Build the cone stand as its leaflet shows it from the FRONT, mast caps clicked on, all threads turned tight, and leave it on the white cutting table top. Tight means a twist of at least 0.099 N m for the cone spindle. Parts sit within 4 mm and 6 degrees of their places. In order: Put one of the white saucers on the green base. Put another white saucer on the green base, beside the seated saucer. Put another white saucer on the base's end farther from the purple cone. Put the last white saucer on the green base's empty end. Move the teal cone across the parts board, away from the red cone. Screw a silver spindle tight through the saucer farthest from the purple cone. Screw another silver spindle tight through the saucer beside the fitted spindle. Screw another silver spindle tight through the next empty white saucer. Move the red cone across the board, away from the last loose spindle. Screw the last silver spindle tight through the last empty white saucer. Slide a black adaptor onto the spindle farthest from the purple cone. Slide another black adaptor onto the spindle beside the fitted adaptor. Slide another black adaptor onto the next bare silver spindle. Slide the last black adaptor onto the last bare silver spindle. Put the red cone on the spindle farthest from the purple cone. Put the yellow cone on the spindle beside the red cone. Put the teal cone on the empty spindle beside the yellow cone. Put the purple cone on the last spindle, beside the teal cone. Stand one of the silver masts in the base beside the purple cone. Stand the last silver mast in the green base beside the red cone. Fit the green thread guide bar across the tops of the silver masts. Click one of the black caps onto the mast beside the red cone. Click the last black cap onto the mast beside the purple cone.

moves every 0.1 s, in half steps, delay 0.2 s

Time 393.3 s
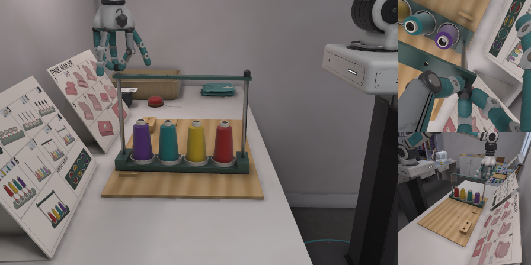C521 R445545492500600499415500553012t500486646i589471645m508511646r492511646l410471645e545465504

hold
hold
hold
hold
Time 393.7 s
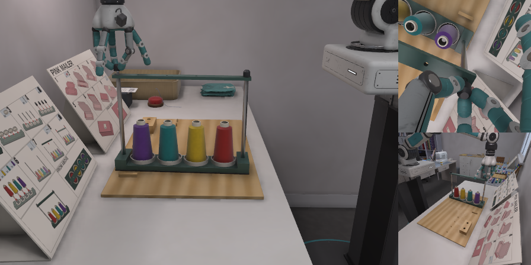C521 R444544492500600500415500553012t500486646i589471645m508511646r492511646l410471645e545465504

R504500503
R504498503
R504496503
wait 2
R504498503
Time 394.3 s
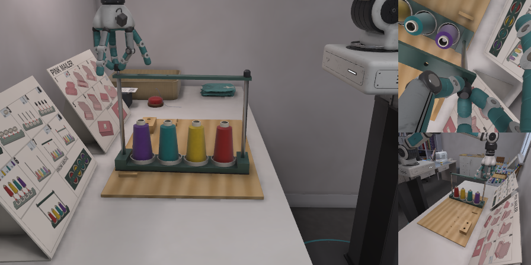C521 R445544492500600500415500553012t500486646i589471645m508511646r492511646l410471645e545465504

R504500503
R502504502
R502506502
R504508501
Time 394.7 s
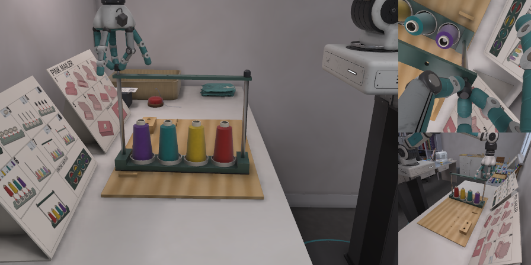C521 R445544492500600500415500553012t500486646i589471645m508511646r492511646l410471645e545465504

R504512501
R502514502
R502498502
hold
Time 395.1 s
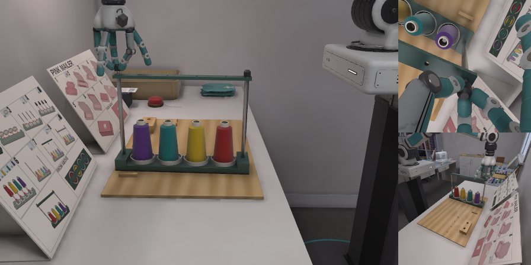C521 R445545492499600499415500553012t500486646i589471645m508511646r492511646l410471645e545465504

hold
hold
hold
hold
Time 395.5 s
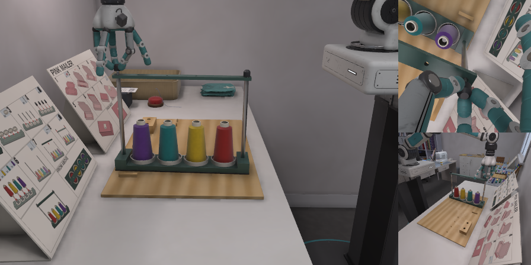C521 R445544492500600500415500553012t500486646i589471645m508511646r492511646l410471645e545465504

hold
R504498503t501520487m488483487
R504496501
R505496497
R505496495
R502500498
R502502500
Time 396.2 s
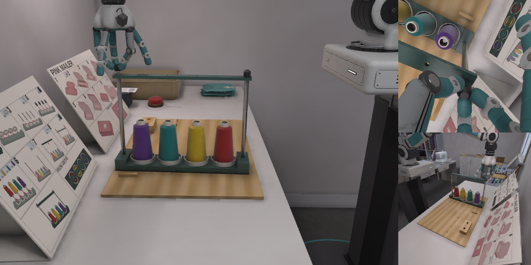C521 R445544491500600500415500553012t500486646i589471645m508511646r492511646l410471645e545464504

R502506502
R504508503
R504510503
R502508502
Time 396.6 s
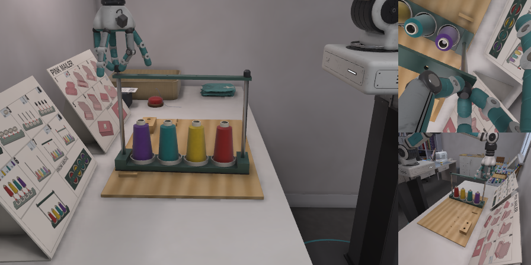C521 R445546491500600500415500553012t500486646i589471645m508511646r492511646l410471645e545465504

hold
R504504503
hold
hold
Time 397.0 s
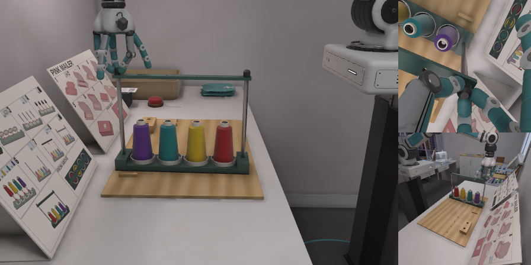C521 R445547491500600500415500553012t500486646i589471645m508511646r492511646l410471645e545465504

hold
R504508503
R504512503
R504516501
R504518501
R504518503r511485489
R504518503
R504518503
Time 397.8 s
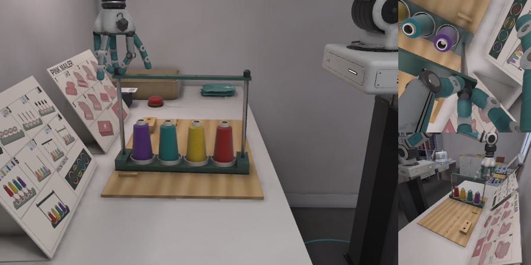C521 R445547491499600499415500553012t500486646i589471645m508511646r492511645l410471645e545465504

R504520503t500521485m488485488
hold
hold
hold
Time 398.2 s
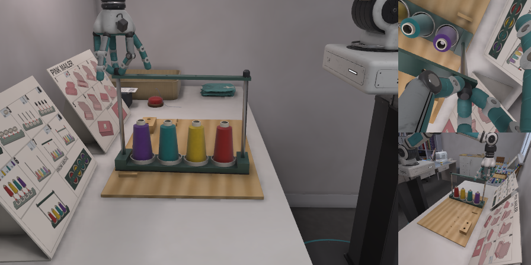C521 R445547491499600499415500553012t500486645i589471645m508511645r492511645l410471645e544466504

hold
R504502503t500515491m492489492r508489492
R506506501500502498500t500505498m497497498r502497498
Rt500500499m500501500r500501500
Rt500500499
R504508503500502500500t500499500m500501500r500501500
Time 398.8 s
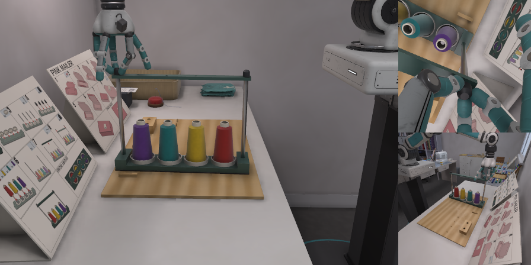C521 R445547491500600500415500553014t500485646i589471645m509512646r492512645l410471645e545466504

Rt500499500r499501500
R504504503t500496500m502502499r497503500
R504498503t500490501i509497495m505506500r494507501l491497495
R504474503500498500500t500484502i513496492m508510501r490512502l487496492
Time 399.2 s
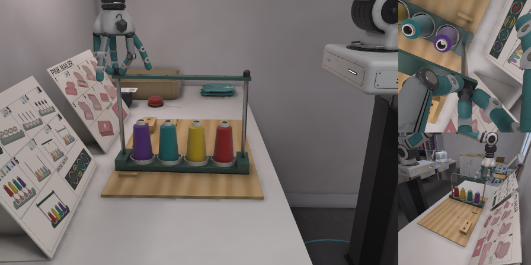C521 R445548491500600500416500554016t500484644i589471645m510514646r491513645l410471645e545466504

R505446505t500480502i516495489m508511501r490513502l483494489
R514438514500498500500t500490501i513496491m506508501r494509501l488496491
R526448529t500498500i510497493l490497492
R542460552i507498494
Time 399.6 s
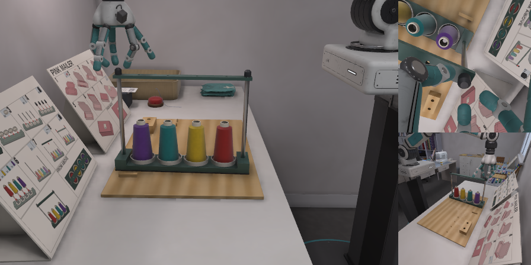C521 R446539492500600500415500553049t500465646i606466635m518524646r481525647l393465634e547462504

R557468572l493498494
R566476582i502499498m500501500l496499496
R567482584i502499498l497499497
R565484584i504498496
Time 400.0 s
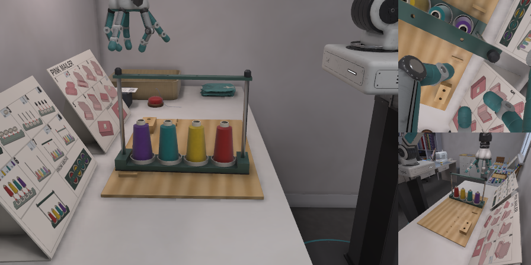C521 R457532506500600500415500553050t500467646i610465632m519526647r480527647l388464630e557448510

R566484582i503499497
R568486582
R568486582
R564490579
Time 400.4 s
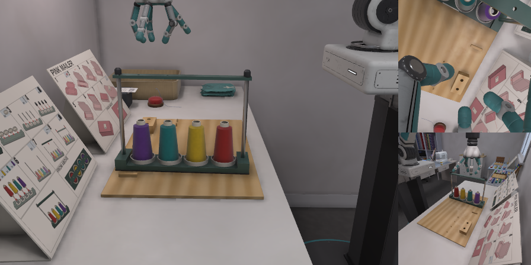C521 R471530523499600500415500553051t500467646i612464630m519527647r480527647l387464629e569438517

R559496573
R547508558
R534516542
R518512523
